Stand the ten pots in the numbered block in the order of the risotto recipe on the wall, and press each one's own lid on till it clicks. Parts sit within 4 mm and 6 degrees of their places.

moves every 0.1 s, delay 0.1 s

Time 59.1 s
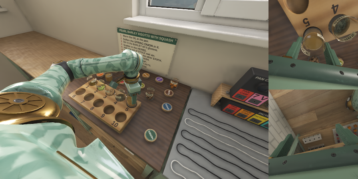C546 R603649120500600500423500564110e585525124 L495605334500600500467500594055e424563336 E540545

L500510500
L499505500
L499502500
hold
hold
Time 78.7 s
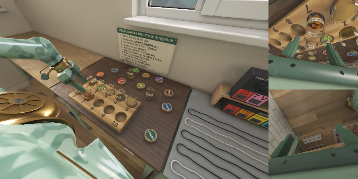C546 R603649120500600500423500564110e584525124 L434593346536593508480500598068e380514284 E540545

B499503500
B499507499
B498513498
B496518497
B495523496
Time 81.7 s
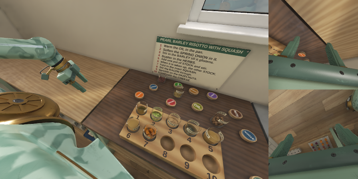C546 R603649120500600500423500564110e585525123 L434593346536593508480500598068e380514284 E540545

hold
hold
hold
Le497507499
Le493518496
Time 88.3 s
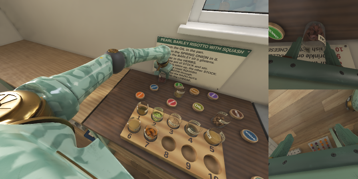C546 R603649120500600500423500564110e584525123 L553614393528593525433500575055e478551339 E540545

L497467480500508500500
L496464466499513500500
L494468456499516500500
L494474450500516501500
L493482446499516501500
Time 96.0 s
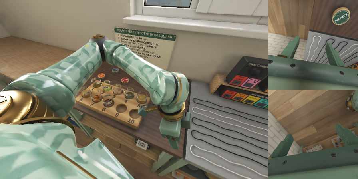C546 R603649120500600500423500564110e583525125 L536593281534593484544500590068e465540344 E540545

B502475499
B501481499
B501487499
hold
hold
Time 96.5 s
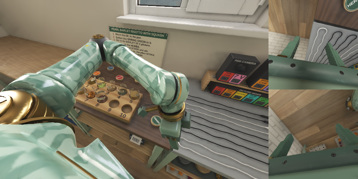C546 R603649120500600500423500564110e584525124 L536593281534593484544500590068e467540343 E540545

hold
hold
hold
hold
hold
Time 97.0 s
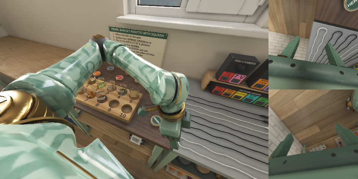C546 R603649120500600500423500564110e584525124 L536593281534593484544500590068e467540343 E540545

L498499511500498501504
L496498524500496501500
L494499539501491503500
L493502549502486506500
L492503553502483507500
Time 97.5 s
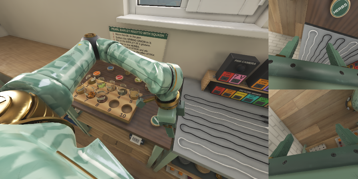C546 R603649120500600500423500564110e584525123 L534592294532594488535500594072e460540344 E540545

L492503553502482507500
L491504553502482507500
L491504553501483507500
L491504553501483507500
L491504553501483507500
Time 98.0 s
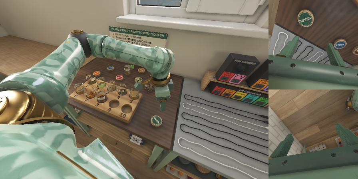C546 R603649120500600500423500564110e584525123 L530595322521598498503501600072e450537345 E540545

L491504553500482507500
L491504552499482507500
L492504551499483507500
L492505551499483507500
L492506550499483507500
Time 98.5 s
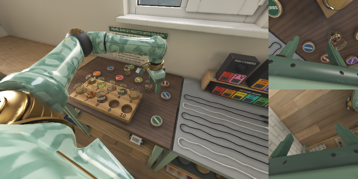C546 R603649120500600500423500564110e584525123 L526597350508600501471501596072e449536344 E540545

L492507547499484506500
L494507536499490504500
L496507524500495502500
L499505512
hold
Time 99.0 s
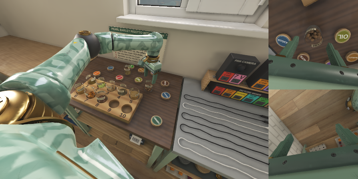C546 R603649120500600500423500564110e584525123 L523601370500600499453500588072e455538344 E540545

hold
hold
L501505499
L501512499
L501519499
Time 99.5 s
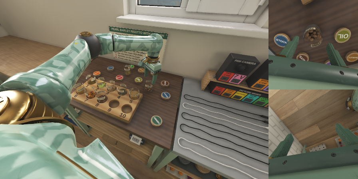C546 R603649120500600500423500564110e584525124 L523603370500600500453500588072e456538345 E540545

L501522500
L501520500
L500515500
L500509500
L500504500
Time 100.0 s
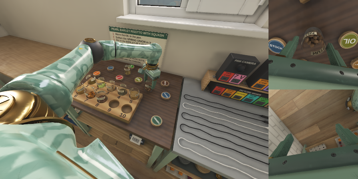C546 R603649120500600500423500564110e584525123 L523613370500600500453500588072e457544344 E540545

hold
hold
L499500500500500500468
hold
hold
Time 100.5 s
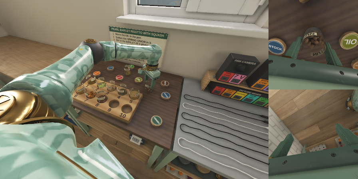C546 R603649120500600500423500564110e584525123 L523614370500600500453500588055e457544344 E540545

hold
hold
hold
hold
hold
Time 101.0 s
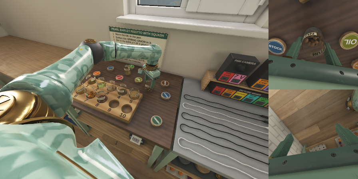C546 R603649120500600500423500564110e584525124 L523614370500600500453500588055e457544344 E540545

hold
L499490499
L498478498
L495464495500500499500
L489455491
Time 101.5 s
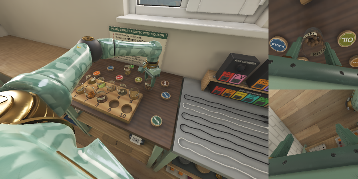C546 R603649120500600500423500564110e584525123 L523608369500600500453500588055e456542344 E540545

L481454486
L473460481
L466470477
L461478473
L459486470e457491490
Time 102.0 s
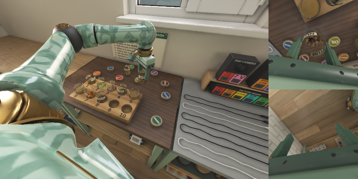C546 R603649120500600500423500564110e584525123 L512589362501600501453500588055e441532343 E540545

L457492469
L456497469
L457501469
L457505469
L458510470
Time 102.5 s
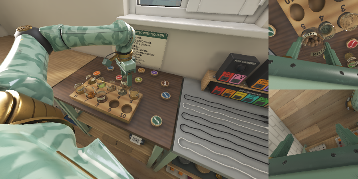C546 R603649120500600500423500564110e584525123 L487585344501600501453499588055e417532336 E540545

L461517473
L467522477
L479523485
L490519492
L497511497
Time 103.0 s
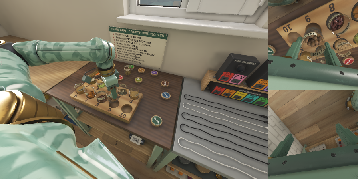C546 R603649120500600500423500564110e585525124 L471595333501600501453500588055e399539325 E540545

hold
L499500500
hold
hold
hold
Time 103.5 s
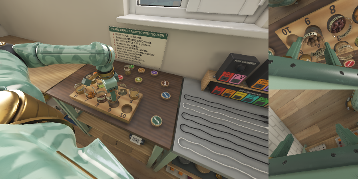C546 R603649120500600500423500564110e584525123 L470597333500600501453500588055e398540324 E540545

hold
hold
hold
hold
hold
